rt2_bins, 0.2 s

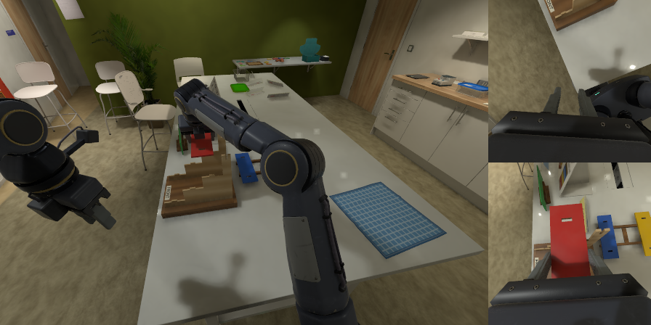R 683 -112 253, 52 -10 -85, -17 -99 1, 69. L 388 149 284, 11 -9 -99, -61 -79 1, 34. Base. Head -21 38. Camera 54 -31 619, 74 -29 -61, -36 -93 0

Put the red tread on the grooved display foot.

0 128 160 102 128 128 128 119 128 128 128 128 128 128 177 128 128 128 128 128
